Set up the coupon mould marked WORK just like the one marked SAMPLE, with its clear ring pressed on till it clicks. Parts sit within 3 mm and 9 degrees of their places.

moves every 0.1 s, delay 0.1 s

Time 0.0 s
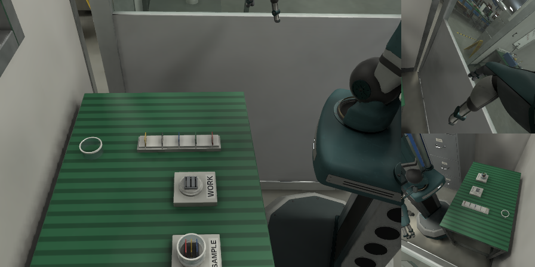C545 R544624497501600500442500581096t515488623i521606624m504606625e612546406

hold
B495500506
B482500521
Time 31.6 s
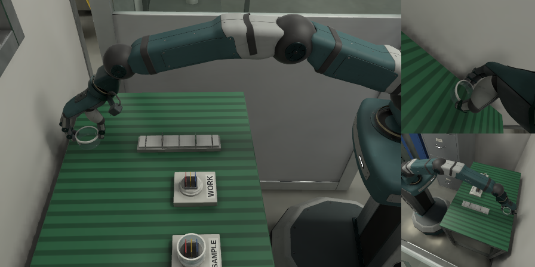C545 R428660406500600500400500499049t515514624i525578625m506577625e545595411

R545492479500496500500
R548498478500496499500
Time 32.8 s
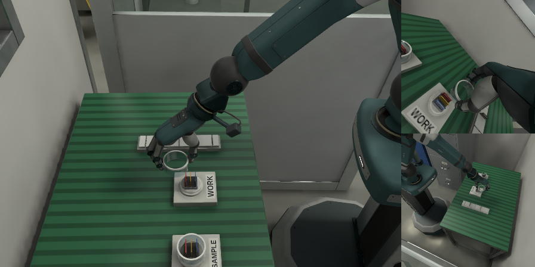C545 R487656380499600500402499479049t515514624i525578625m506577625e586553404

R510504493
R502501496500499499500
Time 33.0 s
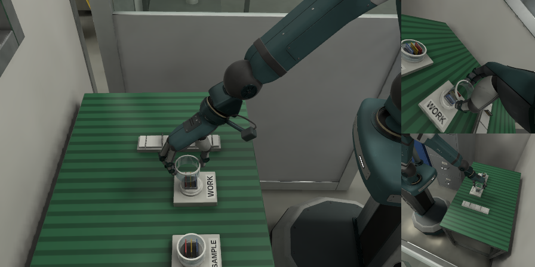C545 R493657377499600500403499477049t515514624i525578625m506577625e589552404

hold
hold
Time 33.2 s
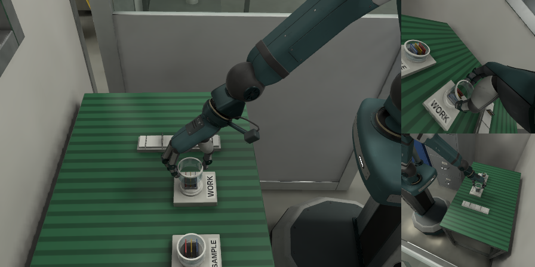C545 R493657377500600500403500476049t515514624i525578625m506577625e589552404

R500507500
R501514500
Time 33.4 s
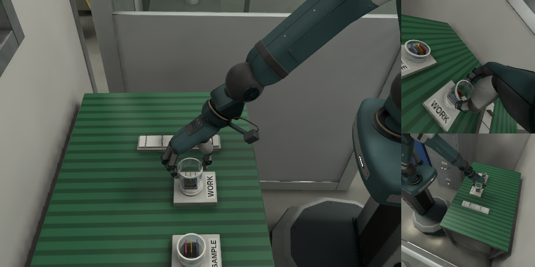C545 R493657376500600500403500476049t515514624i525578625m506577625e589552404

R501517500
R501516500
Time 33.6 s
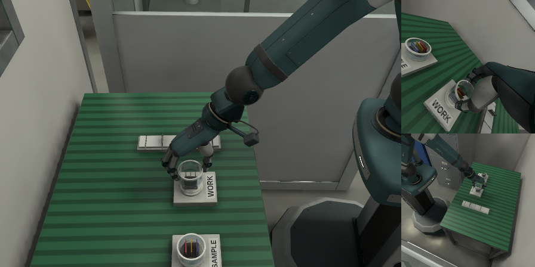C545 R493660376500600500403500476049t515514624i525578625m506577625e587552403

R500513500t503530493i497484497
R500510500
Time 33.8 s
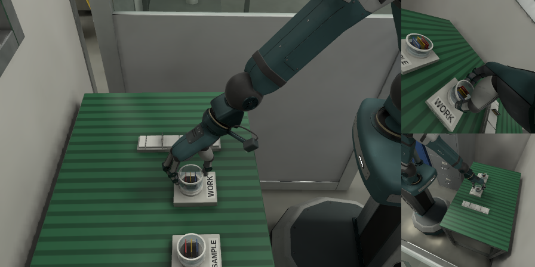C545 R494663376500600500403500476049t515514624i525578625m506577625e586553403

R500507501
R500506501
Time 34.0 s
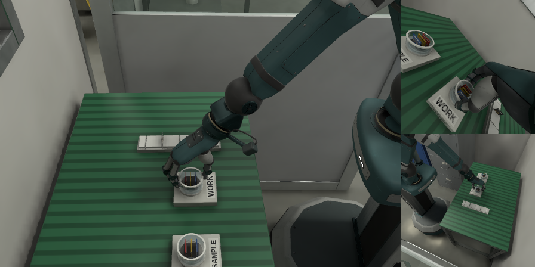C545 R493666376500600500403500476049t516514624i524578625m506577625e584554402

R500507500
R500509500
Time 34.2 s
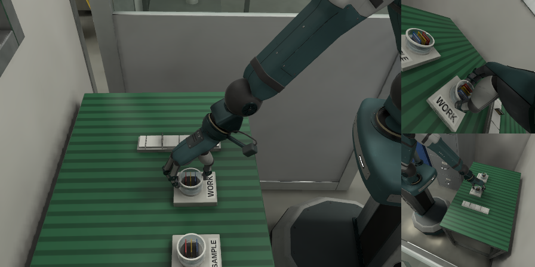C545 R493666377500600500403500476049t516514624i523578625m506577625e584554402

R500511500
R500512500
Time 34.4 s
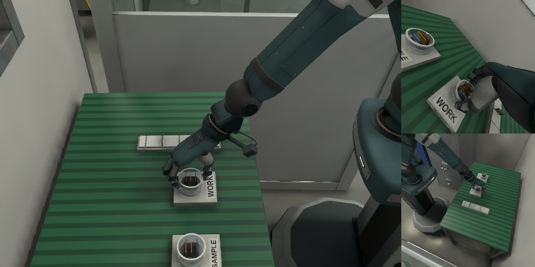C545 R493667376499600500403500476049t516513624i523578625m506577625e583555402

hold
R501510500
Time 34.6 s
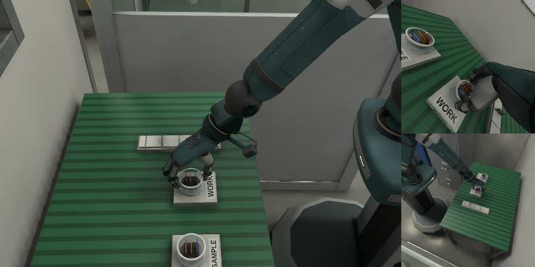C545 R493667376499600500403499476049t515513624i523577625m506576624e583555402

R501506500
R501501500
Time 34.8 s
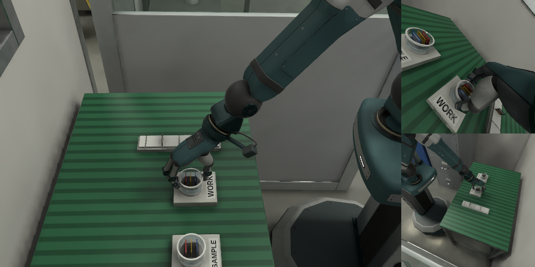C545 R493667376499600500403500476049t515513624i523577625m506576624e583555402

R501499500
R501497500
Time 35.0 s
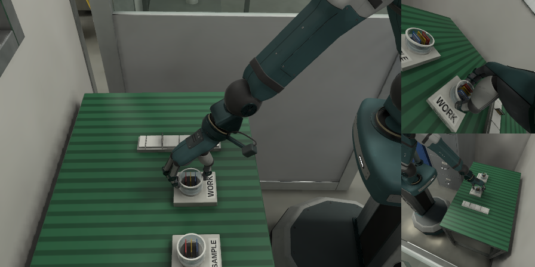C545 R493667376500600500403500476049t515513624i523577625m506577625e583555402

hold
hold
hold
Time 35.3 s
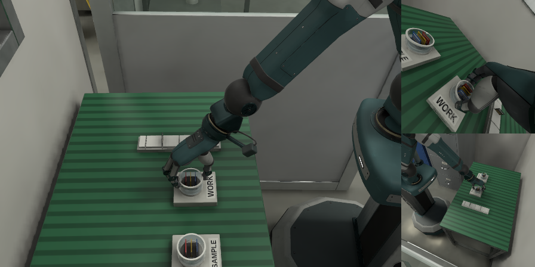C545 R493667377500600500403500476049t515514624i523578625m506577625e584554402

Rt501515498i500492499m500492498
R500499499t500499500i500499500m500499500
Rt500498500i500502500m500502500
R501498500t500496500i500504500m500504500
R501497500t500491500i500510500m500510500
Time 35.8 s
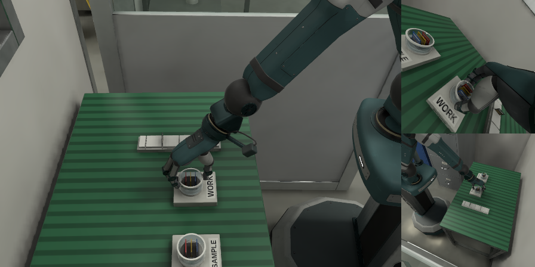C545 R493667376500600500403500476053t515511624i524579625m506578625e584554402

R500495500t500490500i500512500m500513500
R499488500t500494500i500507500m501509500
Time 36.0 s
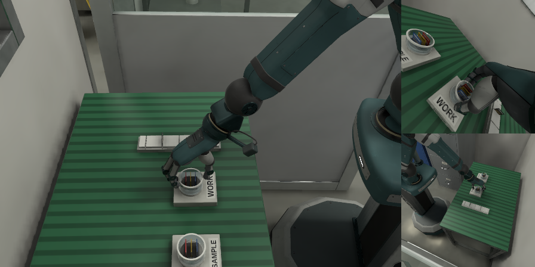C545 R494666376500600500403500476060t515508624i524583625m506583625e584554402

R500481500t500499500m501503500
R504470501
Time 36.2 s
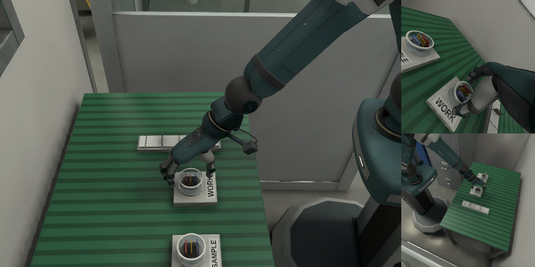C545 R493664376500600500403500476074t515502624i524591625m506591625e585553403

R509462502
R518460505
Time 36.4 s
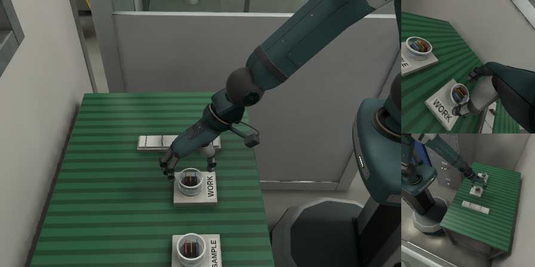C545 R494658376500600500403500476074t515502624i524591625m507591625e589551404

R524463507
R521471506
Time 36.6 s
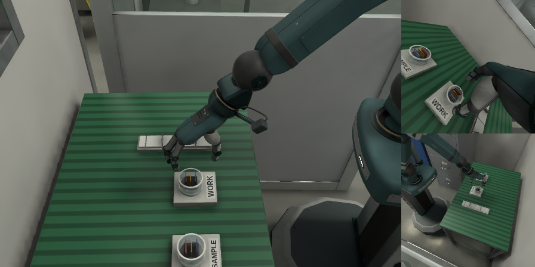C545 R498649377500600500403500476073t515503624i524591625m507591625e597548406

R514481504
R507491502
